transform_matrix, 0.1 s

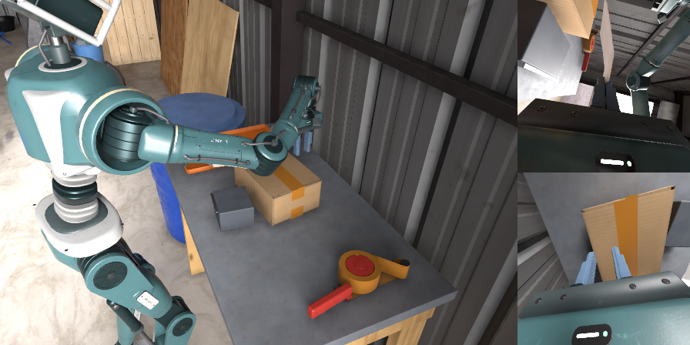R 585 -240 980, 0 0 -100, -98 21 0, 30. L 331 -95 985, 24 -96 -15, 3 -14 99, 0. Base. Camera -225 -926 1609, 56 61 -56, 74 -68 -1
right matrix: -0.206 -0.979 0.005 0.585 -0.979 0.206 0.001 -0.240 -0.002 -0.004 -1.000 0.980; gripper: 0.030
left matrix: 0.970 0.028 0.239 0.331 0.241 -0.144 -0.960 -0.095 0.007 0.989 -0.147 0.985; gripper: 0.000
base: 0.000 0.000 0.000

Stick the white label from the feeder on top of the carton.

right matrix: 0.134 -0.991 0.004 0.593 -0.991 -0.134 0.002 -0.205 -0.001 -0.004 -1.000 0.996
left matrix: 0.962 0.029 0.272 0.380 0.274 -0.144 -0.951 -0.094 0.012 0.989 -0.146 0.987
